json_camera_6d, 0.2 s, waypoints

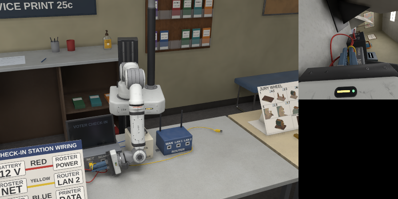R -265 328 1422, -95 25 -18, -20 -94 -28, 5. Base. Camera 920, 1 -92 -40
{"arm": {"position": [-0.265, 0.328, 1.422], "rotation": [0.237, 0.236, -0.942, -0.196, -0.938, -0.285], "gripper": 0.005}, "base": [0.000, 0.000, 0.000]}

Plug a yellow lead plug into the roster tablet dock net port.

{"arm": {"position": [-0.269, 0.325, 1.430], "rotation": [0.226, 0.234, -0.946, -0.183, -0.943, -0.277], "gripper": 0.000}, "base": [0.000, 0.000, 0.000]}
